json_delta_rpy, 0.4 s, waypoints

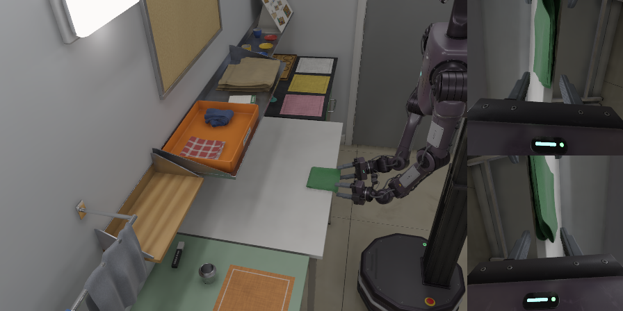R 408 -67 6, 95 24 -19, 19 0 98, 51. L 407 59 3, 95 -24 -18, -19 1 -98, 52. Base. Camera 362 1566 1324, 27 -76 -59, -96 -28 -8

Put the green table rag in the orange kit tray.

{"right": {"position": {"x": 10.9, "y": 2.8, "z": -0.3}, "rotation": {"roll": -0.1, "pitch": 0.1, "yaw": -0.1}, "grip": 0.30}, "left": {"position": {"x": 10.8, "y": -2.5, "z": -0.1}, "rotation": {"roll": -0.3, "pitch": 0.3, "yaw": 0.0}, "grip": 0.30}, "base": {"forward": 0.1, "left": 0.0, "turn_left": 0.0}}
